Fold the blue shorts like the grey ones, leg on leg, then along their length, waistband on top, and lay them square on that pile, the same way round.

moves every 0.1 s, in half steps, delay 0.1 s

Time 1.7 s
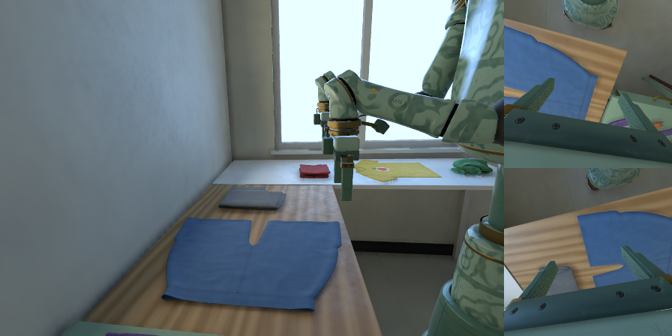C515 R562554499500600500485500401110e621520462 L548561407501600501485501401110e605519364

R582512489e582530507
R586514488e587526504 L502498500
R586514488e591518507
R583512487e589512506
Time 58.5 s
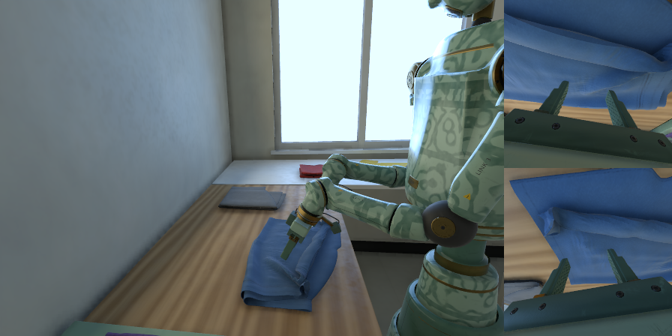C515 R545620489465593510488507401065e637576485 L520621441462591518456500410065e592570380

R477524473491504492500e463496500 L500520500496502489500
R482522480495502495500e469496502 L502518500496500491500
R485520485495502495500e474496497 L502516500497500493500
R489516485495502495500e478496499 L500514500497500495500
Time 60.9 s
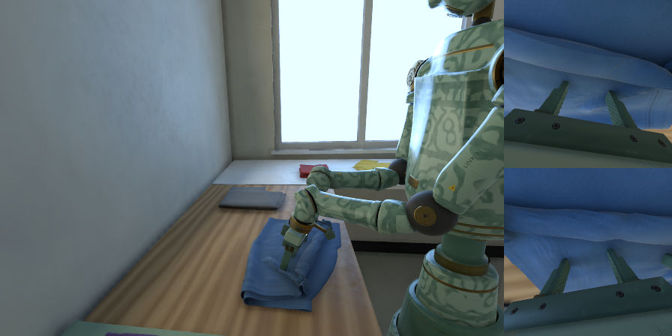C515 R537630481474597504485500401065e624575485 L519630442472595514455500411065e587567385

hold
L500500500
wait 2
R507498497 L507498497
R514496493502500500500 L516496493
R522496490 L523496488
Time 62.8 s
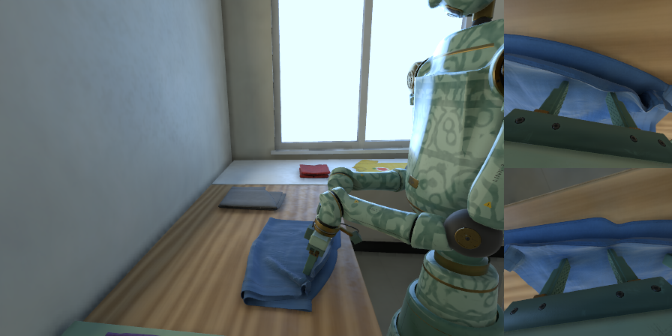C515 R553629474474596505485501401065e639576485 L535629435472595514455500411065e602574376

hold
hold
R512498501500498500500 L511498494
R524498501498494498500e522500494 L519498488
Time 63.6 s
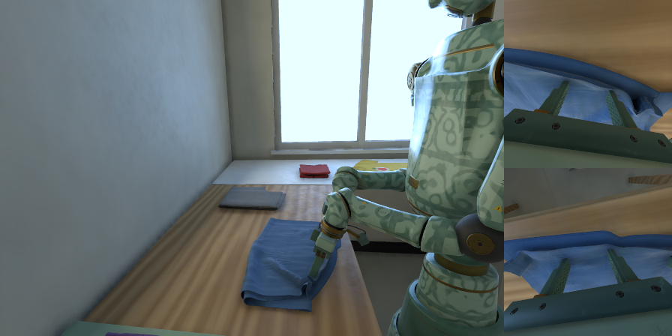C515 R559629474476597503490500400065e645576484 L540629431472595514455500411065e607575372

R530500502499494496500 L522500484
R530500502500494498500e526498495 L522500482
R528498502500492498500e525496487 L522500484
R528496502499492496500e523496488 L524498485
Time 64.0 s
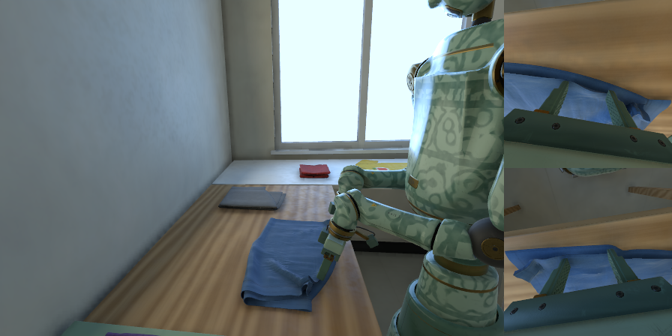C515 R565629475478597501495500400065e649576485 L544629428472595514455500411065e610576369

R520486502e517496497 L519486488
R514476503 L515476489
R509470504e511498496 L512470492
R509472504e509498494 L512472492
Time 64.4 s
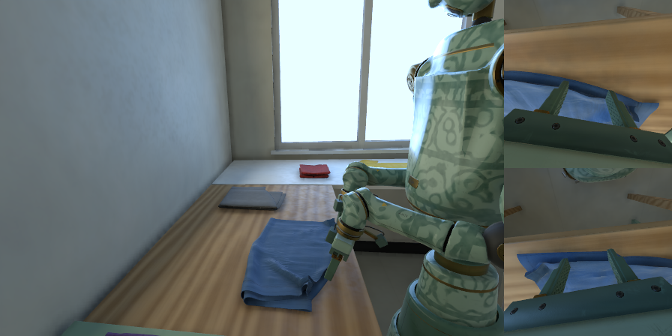C515 R569626475479598500498499400065e653575484 L548627425472595514455500411065e614576366

R506482501e505500497 L507482495
hold
hold
hold
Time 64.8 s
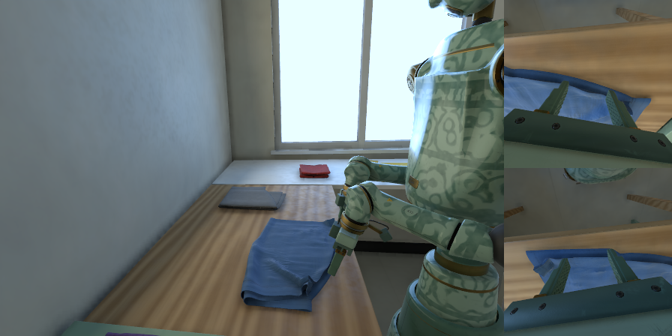C515 R571623476479598500498499400065e654575483 L550623424473595514455500411065e616576366

hold
R489500514502486500487e491502504 L493494496500502498491
R476500526502474502474e479504510 L483488492499504496482
R471500529500470502500e472506525 L479486492497504495500
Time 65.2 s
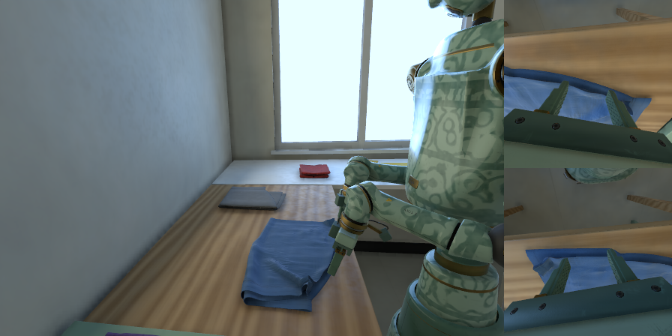C515 R570623477479598500502500400052e653575483 L550622424473595514454500411063e616576366

R471500529500470500487 L479486492497506495491
R473500529500470500500 L479486492498506498500
R471500531500470500488 L479486492498506498491
R471500531500470500500e469502530 L480486490497504495500
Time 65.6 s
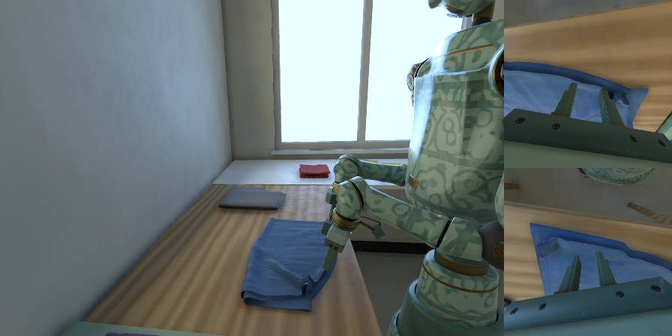C515 R563623484480598495527500404014e645576492 L544619422477596513450500413029e610576367

R473502531500472502500e470500514 L480486490497504495491
R476508526500482502500e477500493 L480486490497506495500
R479516522e478500477 L479486492499506496500
R479518520e478500469 L479486492499504496500
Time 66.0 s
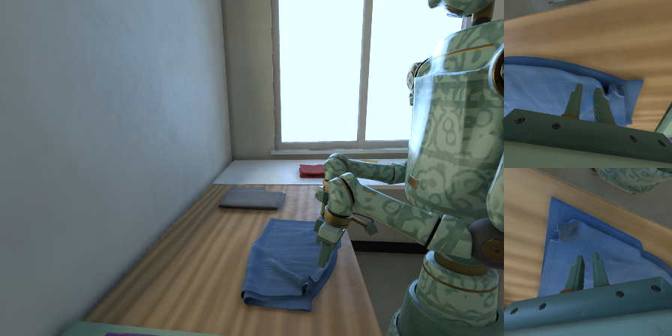C515 R557624490481598491543500410014e640577492 L540616420481597512447500415020e605575369

R483520521e480500469 L479488492498504498500
R497518516e491500474 L479494492
R510516510e506500481 L477500491498502500500
R522510511e519500490 L477502491
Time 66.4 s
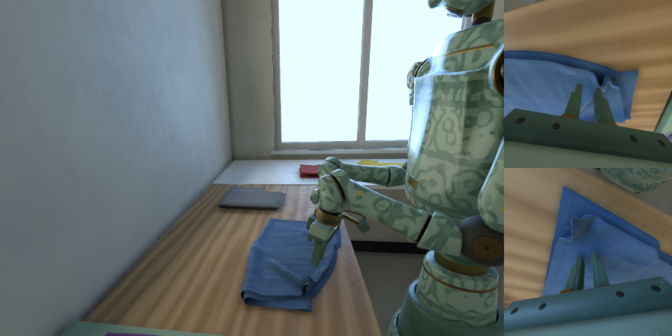C515 R554628494481598491543500410014e637577488 L536615418482598512445500417020e602574369

R529502516e523500488 L477502491500500500500
R533498517 L477502493
R534500515 L479504493
R531500517 L477504491
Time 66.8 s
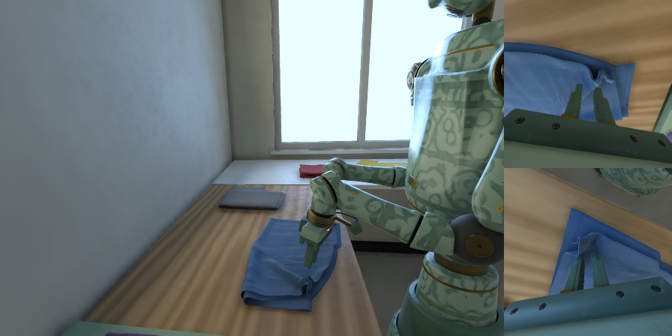C515 R561629497480598491543500410014e644576485 L530615417483598512444500417020e597573369

R531500517 L477502491
R531500517e524498495 L477502491
R533500517 L477502493
R531498517 L479504493
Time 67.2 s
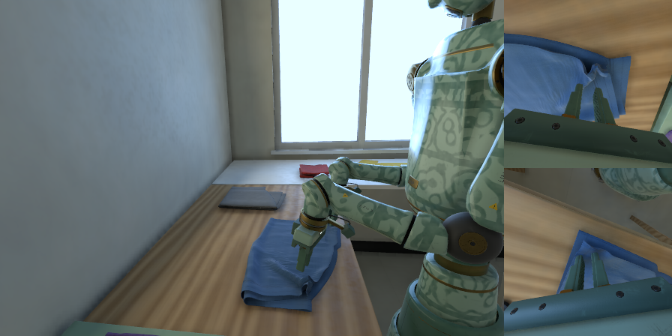C515 R568629501480598491543500410014e649576485 L525616415483598511444500417020e594571368

R533500517 L477502493
R533500517e522494492 L477502493
R529498516 L477504493
R520486510 L477502493
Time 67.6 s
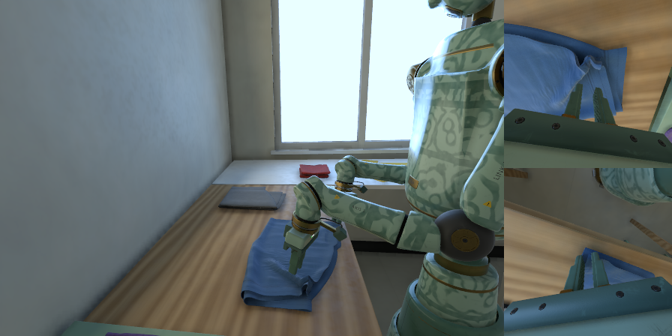C515 R574629504480598491543500410014e654575485 L521617414483598512444500417020e591570368

R511472506e509500498 L479502493
R508466502 L477502491
R506468499 L479502492
R504480501 L487502495
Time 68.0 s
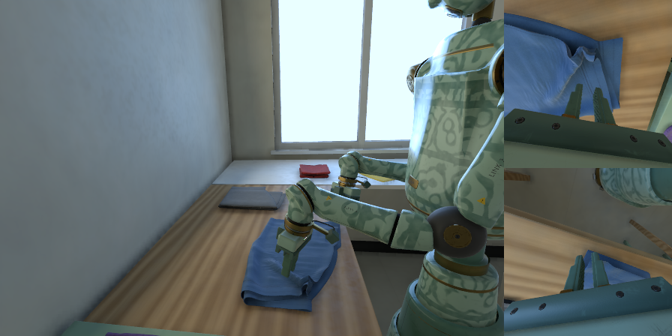C515 R577624505480598491543500409014e656575484 L516618412483598511444500417020e587568368

hold
hold
R500498500
R497498495500500500506 L502500500500500500492
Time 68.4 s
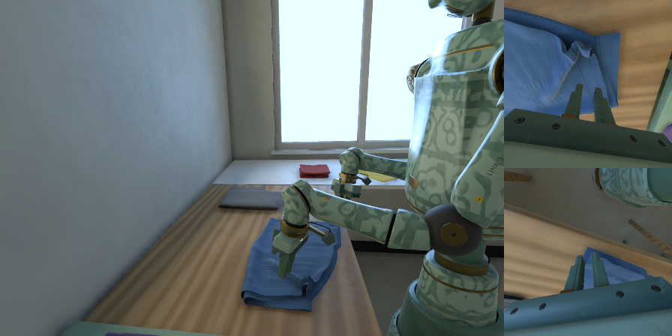C515 R577622505481598491543500410014e656575485 L514618411483598512444500417020e586568368

R478494479500506500500e485502495 L502500500500496500500
R458490458500512502506e474504497 L504502501500490498495
R448488448500514502500e468506497 L504504501500488498500
R446488448500514502506e466506505 L504504501498488498500
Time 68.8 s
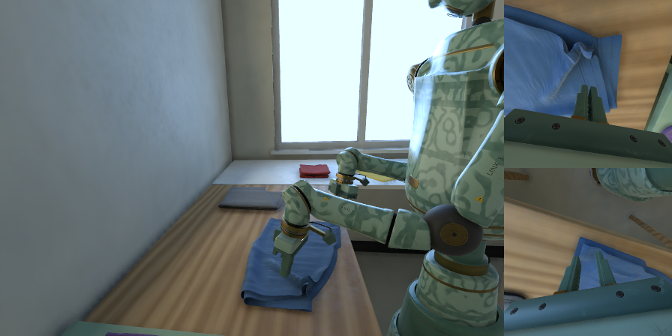C515 R571621500479598492537500407026e654575485 L514619412483598511448501414003e586568369

R448488448500514502500e464504505 L504502501498488500500
R450490448497512503506e463504502 L504502501498488500500
R452496447497510503500e462502496 L506504501500488498500
R456504448500510502506e464502496 L504504499500488498500
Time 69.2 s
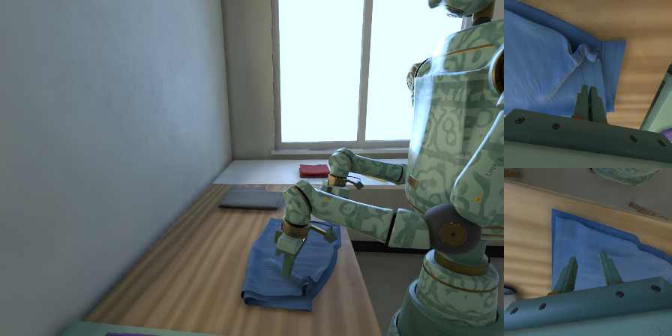C515 R560619488477597493528500404038e646576485 L515619412483598508456500410003e587568371

R456506448500508500500e462500504 L504504501498490500500
R458508448500508502506e459500500 L506504501498490500500
R458508448498508502500e460498498 L505504503500488498500
R458508448498508502506e458496493 L506504501500488498500
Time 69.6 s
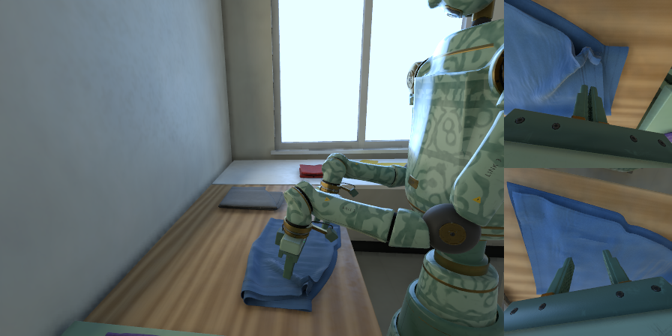C515 R551620477476597495522501402050e637576485 L516620412483598506464500407003e588569372

R458508448500506502500e454494494 L504508499
R458508446500506502504e454494496 L502512498
R458508448498508502500e452492494 L500514500
R458508448498508500500e450488494 L500512500
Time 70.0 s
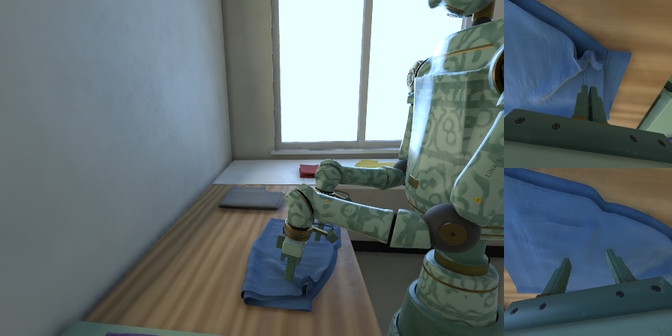C515 R540623465475597496515500401060e625575484 L517623412484598506468500405003e588569373

R458506448500506500500e446486497 L502514500
R461508451500506502500e451484490 L502514498
R474512466e470490489 L502514498
R489514483e486496497 L500512500
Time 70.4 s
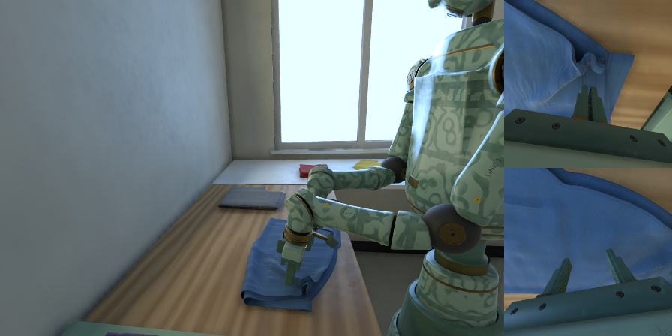C515 R532624456475597498511501401060e616572482 L517626412484598506468500405003e589569373

R495516493e491498502 L502514500
R497518495e491496502 L502512500
R495518493e492496498 L502514498
R497516493e495498495 L500514500
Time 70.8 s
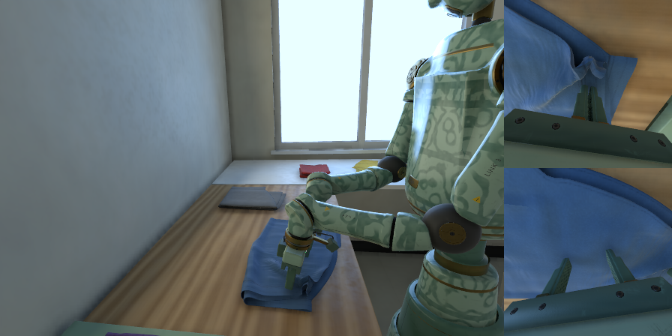C515 R531629454474597498511500401060e613571482 L517629412484598506468500405003e588569372

R499510496
R500504498500502500500
hold
hold
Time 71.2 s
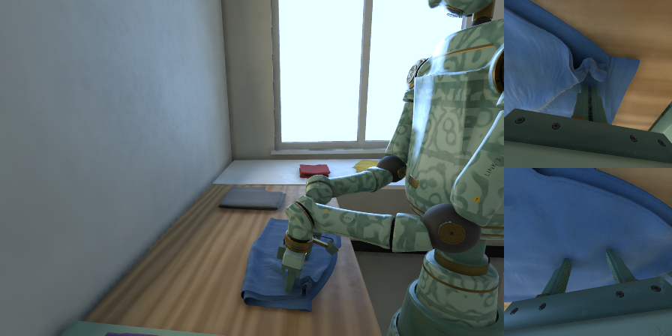C515 R531630453474597498511501401060e612571481 L517630412484598506468500405003e588569372

hold
R500502500 L502500500
hold
R500504500
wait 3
R500504500
hold
hold
R500506500
hold
hold
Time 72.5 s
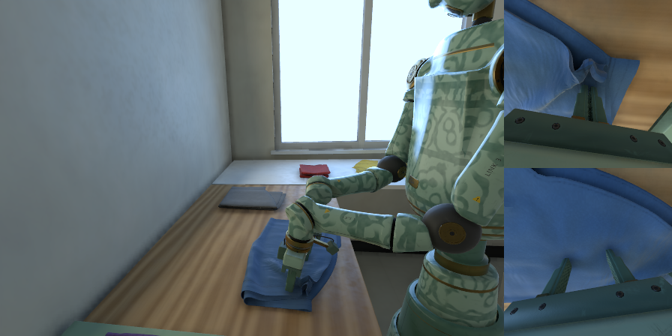C515 R531630453474597498511501401060e612571481 L517630412484598506468500405003e588569372

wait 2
L500502500
hold
L498502500
L498502500
hold
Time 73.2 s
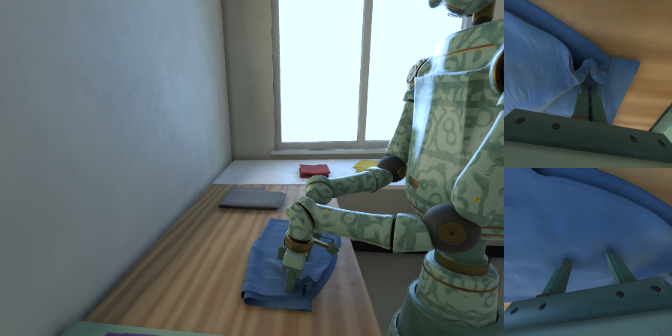C515 R530630453474597498511501401060e612571481 L517631412484598506468500405003e588569372

L500502500
hold
L501502494
L500502490
L501502486
L501502486
